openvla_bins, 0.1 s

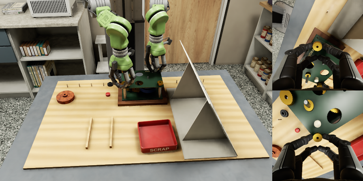R -61 -28 979, 1 79 61, 85 32 -42, 23, tips 18 -19 145, 18 20 146, -18 7 142, -18 -7 141. L 89 -103 1071, 2 79 62, 54 51 -67, 24, tips 18 19 147, 18 -21 147, -18 -7 143, -18 8 143. Base. Camera 698, -2 -79 -61

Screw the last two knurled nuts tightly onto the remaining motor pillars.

128 128 128 128 128 128 43 128 128 128 128 128 128 128 128 128 128 128 128 128 128 128 128 128 128 56 128 128 128 128 128 128 128 128 128 128 128 128 128 128 128
